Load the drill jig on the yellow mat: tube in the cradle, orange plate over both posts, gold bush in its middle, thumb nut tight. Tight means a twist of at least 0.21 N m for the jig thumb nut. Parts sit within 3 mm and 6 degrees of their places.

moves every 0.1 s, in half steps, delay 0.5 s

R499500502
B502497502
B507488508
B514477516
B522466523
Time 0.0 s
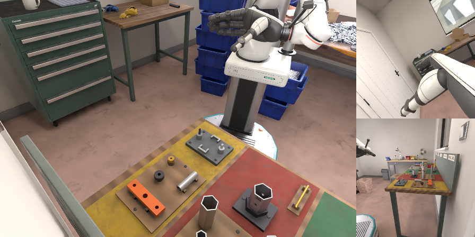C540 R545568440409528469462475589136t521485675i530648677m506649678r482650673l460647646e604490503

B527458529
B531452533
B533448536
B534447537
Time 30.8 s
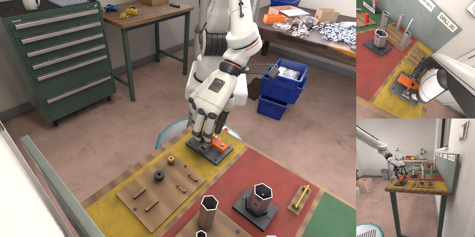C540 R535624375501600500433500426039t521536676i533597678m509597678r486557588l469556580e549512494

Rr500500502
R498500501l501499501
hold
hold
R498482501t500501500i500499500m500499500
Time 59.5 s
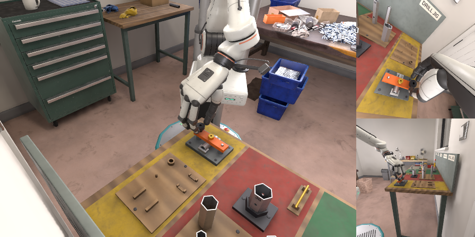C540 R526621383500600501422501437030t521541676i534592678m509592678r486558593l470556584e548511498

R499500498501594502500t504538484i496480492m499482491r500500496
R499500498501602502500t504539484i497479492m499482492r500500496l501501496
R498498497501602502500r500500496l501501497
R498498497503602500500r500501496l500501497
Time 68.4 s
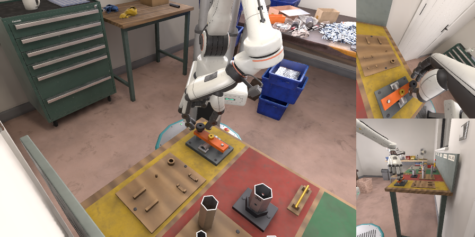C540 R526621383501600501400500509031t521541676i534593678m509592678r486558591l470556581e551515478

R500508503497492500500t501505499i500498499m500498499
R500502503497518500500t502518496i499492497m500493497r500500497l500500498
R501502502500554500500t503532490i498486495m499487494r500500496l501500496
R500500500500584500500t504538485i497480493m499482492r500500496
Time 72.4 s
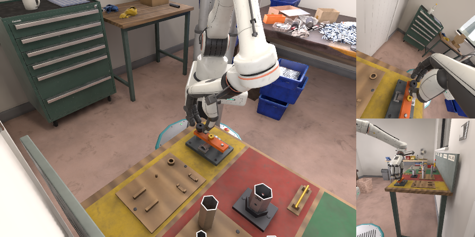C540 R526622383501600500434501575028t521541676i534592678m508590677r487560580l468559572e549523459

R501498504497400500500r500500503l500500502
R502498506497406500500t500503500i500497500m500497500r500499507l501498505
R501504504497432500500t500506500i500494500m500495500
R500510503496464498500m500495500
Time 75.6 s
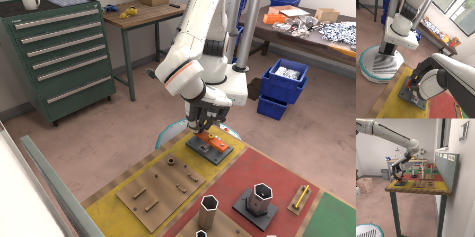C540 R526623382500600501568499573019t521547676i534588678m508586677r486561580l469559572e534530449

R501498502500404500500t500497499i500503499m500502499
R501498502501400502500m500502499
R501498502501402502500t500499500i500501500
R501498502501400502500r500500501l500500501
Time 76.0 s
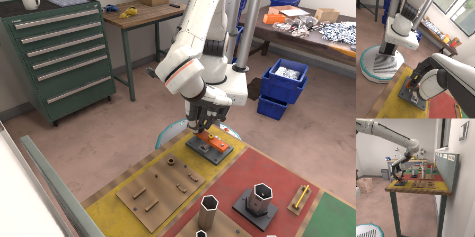C540 R526622382500600500565500576024t520544676i534590678m508588678r486561580l469559572e534530450

R500498503501398502500t500499501m501501501r500500504l500499502
R501498504501400502500t501499500r500498505l501497507
R502496503501402502500t501499500r500497509l501498505
R501496502500400503500r500497508l501498508
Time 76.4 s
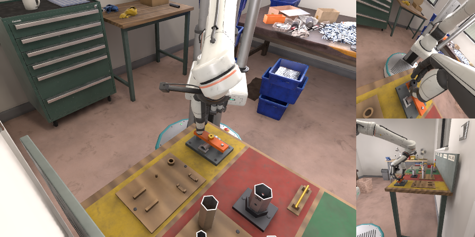C540 R526622382501600499504501600029t521542676i534592677m508591677r486561580l469559572e542530449

R500498503498400501500r499501505
R501498504498400501500r500500503l501499505
R502496506497400500500r500500503
R502496506499400498500r500499502
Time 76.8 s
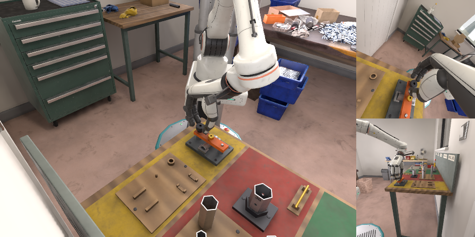C540 R526622383501600500434501575030t521541676i534592678m509592678r486560583l469558575e549523458

R501498504499400498500r500499502
R501500504497406500500t500502500i500497500m500497500
R501504504497430500500t500504500i500495500m500495500
R500510503496462498500i500495500m500495500
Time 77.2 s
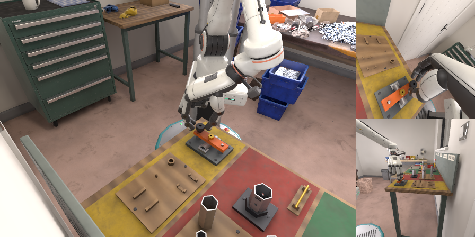C540 R526622383500600501401500511031t521540676i534592678m509592678r486559591l470556583e551515478

R500508500496490498500t500504500i499495500m500495500
R501502502497516500500t500505499i499497499m500497499
R501500502498550501500t502521494i498490497m500491496r500501497l500501497
R500500500500582500500t504534487i497483493m499484492r500500496l501500496
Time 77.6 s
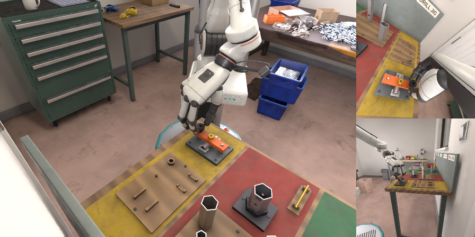C540 R526621383500600502420501441030t522540676i534592678m509592678r486557594l470555584e548511499

R499500498501596502500t505538484i497480492m499482491r500500496l501501496
R498498497501600502500t505539484i496479492m499481491r500500496l501501496
R498498497501602502500m499482492r500500496
R496498498503602500500i496481493r500500496l500501497
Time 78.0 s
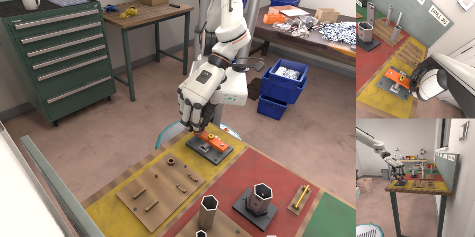C540 R526623383500600500427500432023t521544677i534588679m509587678r486557594l470555584e548511501

R496498498503602500500t506537486i497482494m499483493r500501496l500501497
R496498498502602499500t505534487i498483494m500485493r500501496l500501497
R496498498502602499500t505531489i498484495m500486494r499501496l500501497
R494498499502600499500t505528490i498486495m500487494r499501496l500501497
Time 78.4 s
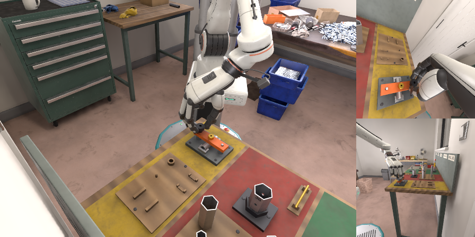C540 R526623383500600499400500492019t521546676i534586677m509585677r486557589l470556580e550513484

R494498499500602500500t505525492i497487496m499488495
R496498501500602500500t505523493i497489496m499489495r500502498l500501498
R496498501499602498500t505522493
R496498501499602498500t505521493r500502499
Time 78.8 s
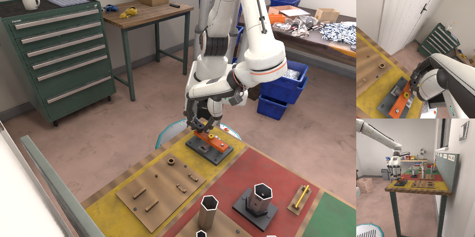C540 R526623383500600499423500564019t520546676i534586678m508585678r486558584l470558576e550521462

R496498501499602498500t505523492i498487496
R496498501498598497500t505528490i498485495m500487494
R497496502498564497500t505531489i497483494m500485493
Rt504532488i497482494
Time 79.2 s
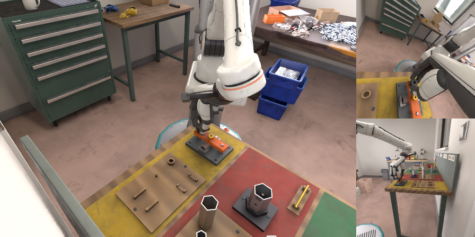C540 R526623383499600500489500599019t520546676i534586678m508586678r486559580l469559573e544529449

R498498501t505532488
Rt505531489i497483494
Rt503523493i497487496m500489496
R498498501498504501500t501509498i499495499m500496499
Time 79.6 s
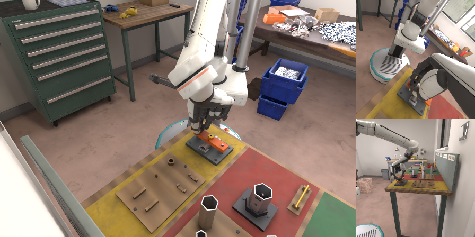C540 R526623382499600501560500580019t521546676i534587678m508586677r486561579l469560572e535531448

R498498501498506501500t500499500i500501500m500501500
R498494501499498498500t500499500
R498492501499484498500t500498499i500501499m500501499
R498492501500452500500t500498499i500501499m500501499
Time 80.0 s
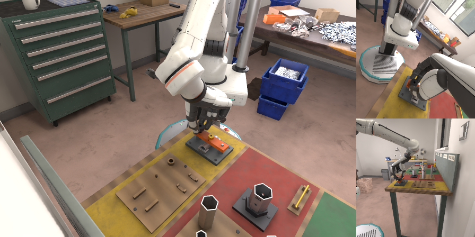C540 R526623382500600501568499573019t521546676i535586678m508586677r486561579l469560572e534530449

R500494503500420500500t500496500i500503500m500503500
R501498502501404502500t500498500m500502499
R501498502501400502500
R501498502501400502500
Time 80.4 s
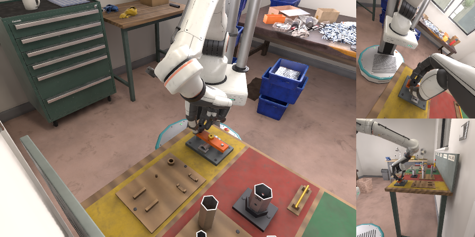C540 R526623382500600500569500573023t521544676i535589679m509588678r486561579l469560572e533530450

R501498502501400502500
R501496502501400502500i500501500m500501501r500499502l500499502
R501496504501400502500t500499501i499501500r500496505
R501496504500400503500r501497509l500497507
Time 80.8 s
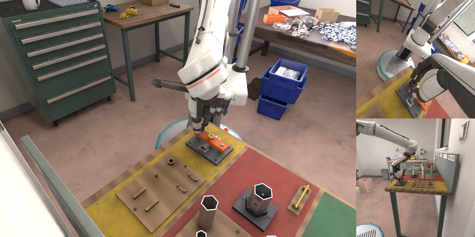C540 R526622382501600499524500597029t521541676i535591678m509591678r486561579l469560572e539530448

R500496503498400501500r500499507l501498504
R501498502498400501500r500500504l502496505
R501498504498400501500r499500503l502498504
R502496506500400500500r500500503
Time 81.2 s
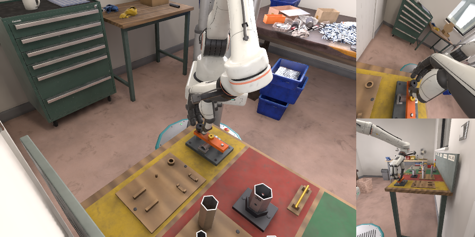C540 R526622382501600500452501588029t521541675i535592678m509591677r486560580l469559572e547525454

R502496506499402498500r500500503
R501498504497402500500r500500503l500500502
R501498504497404500500t500502500i500496500m500498500l500501503
R501504504497428500500t500505500i500494500m500495500
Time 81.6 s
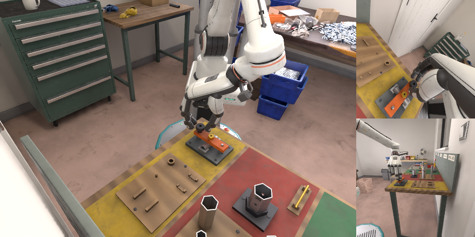C540 R526622382500600500405500531031t521540676i534593678m509592678r486558588l469556578e551517472

R500510503496458498500i500494500r500500501
R501510502496486498500t500504500i500495500m500495500
R500504503497512500500t501512497i499493498m500495498r500500499l500500499
R500502500498548501500t503527491i498486495m500489495r500500496l500500496
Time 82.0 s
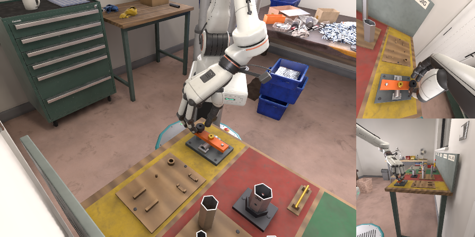C540 R526622383500600501409501458031t521540677i534593678m509592678r486557592l470555582e549512494

R500500500500580500500t504535486i497482493m499485492l501501496
R499500498501596502500t504532488i497484494m499487494r500500496l501501496
R498498497501600502500t505533488i496482494m499485494r500500496l501501496
R496498498501602502500r500500496
